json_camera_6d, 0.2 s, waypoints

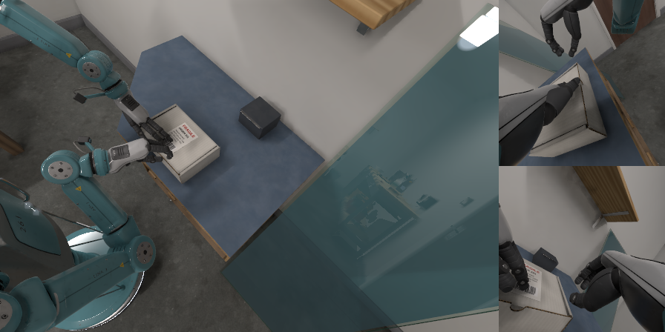R -248 -29 646, 45 15 88, 83 -44 -35, 18, tips 15 30 124, 21 63 126, 5 63 125. L -361 -121 764, -16 44 89, -86 -50 9, 29, tips 55 -104 74, 26 -144 96, 0 -153 103. Base. Camera 735, 16 -44 -88
{"right": {"position": [-0.248, -0.029, 0.646], "rotation": [-0.333, -0.886, 0.323, 0.828, -0.438, -0.350], "gripper": 0.018, "thumb": [0.015, 0.030, 0.124], "index": [0.021, 0.063, 0.126], "middle": [0.005, 0.063, 0.125]}, "left": {"position": [-0.361, -0.121, 0.764], "rotation": [-0.482, 0.749, -0.454, -0.862, -0.499, 0.092], "gripper": 0.029, "thumb": [0.055, -0.104, 0.074], "index": [0.026, -0.144, 0.096], "middle": [0.000, -0.153, 0.103]}, "base": [0.000, 0.000, 0.000]}

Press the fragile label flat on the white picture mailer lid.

{"right": {"position": [-0.240, -0.017, 0.632], "rotation": [-0.250, -0.905, 0.343, 0.842, -0.378, -0.384], "gripper": 0.018, "thumb": [0.015, 0.030, 0.124], "index": [0.021, 0.063, 0.126], "middle": [0.005, 0.063, 0.125]}, "left": {"position": [-0.374, -0.111, 0.758], "rotation": [-0.490, 0.740, -0.461, -0.851, -0.521, 0.069], "gripper": 0.025, "thumb": [0.056, -0.105, 0.074], "index": [0.026, -0.144, 0.096], "middle": [0.008, -0.146, 0.110]}, "base": [0.000, 0.000, 0.000]}
